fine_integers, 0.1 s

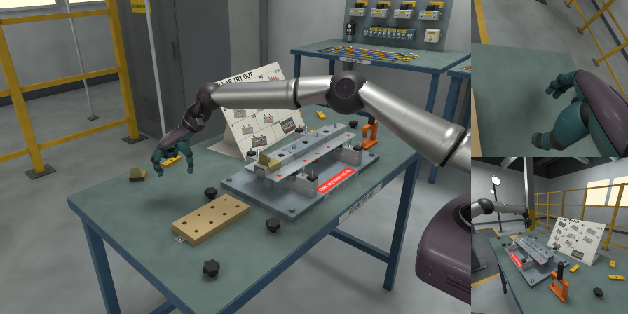R 772 280 95, 0 0 -100, 68 73 0, 68, tips 15 5 125, 24 88 125, 6 89 126, -10 40 66, -21 39 60. Base. Camera -18 794 591, 65 -62 -45, -70 -71 -4
77210,28010,9520,-11541,-29196,-49,6811,1497,530,12451,2366,8815,12541,635,8866,12560,-998,4039,6616,-2107,3905,5963,0,0,0

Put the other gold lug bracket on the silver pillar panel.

77271,27993,9543,-11543,-29190,-47,6820,1521,461,12449,2363,8833,12540,631,8884,12562,-1002,4044,6634,-2158,3921,5917,4509,-1,19
